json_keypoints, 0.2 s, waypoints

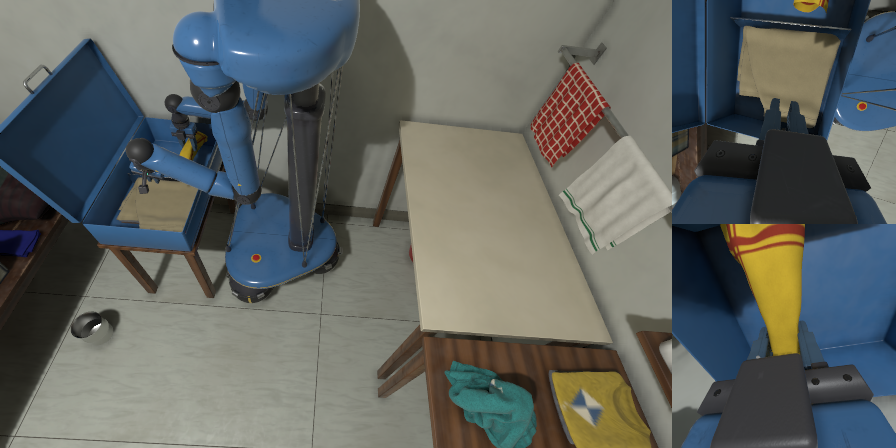R 411 -209 121, -1 0 -100, 100 -1 0, 38. L 399 133 280, 24 -34 -91, -97 1 -26, 14. Base. Camera -183 935 1215, -6 -58 -81, -99 -3 10
{"right": {"points": [412.1, -209.0, 240.6, 382.6, -208.9, 120.8, 440.4, -209.5, 120.5]}, "left": {"points": [369.8, 173.6, 388.6, 382.7, 132.8, 275.3, 415.3, 132.6, 284.0]}, "base": [0.0, 0.0, 0.000]}

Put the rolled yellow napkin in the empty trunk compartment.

{"right": {"points": [410.6, -209.4, 225.3, 383.3, -209.4, 105.4, 437.2, -210.0, 105.3]}, "left": {"points": [369.8, 173.7, 388.6, 382.7, 132.9, 275.2, 415.2, 132.7, 284.0]}, "base": [0.0, -0.1, -0.001]}
